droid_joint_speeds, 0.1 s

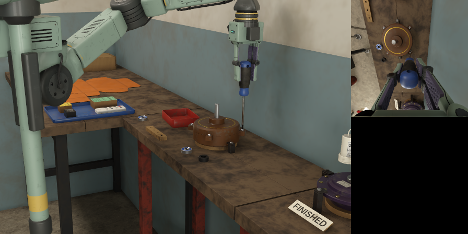R joints -11 117 85 77 63 99 -138, 693 -298 1019, -2 -2 -100, 93 -38 -1, 31. Torso joints 603. Base. Camera -400 -1068 1282, 69 66 -28, 69 -72 0

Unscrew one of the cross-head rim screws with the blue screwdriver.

[0.07, -0.17, -0.17, -0.08, 0.20, 0.21, 1.87, 0.82, 0.001, 0.000, 0.000, 0.00]
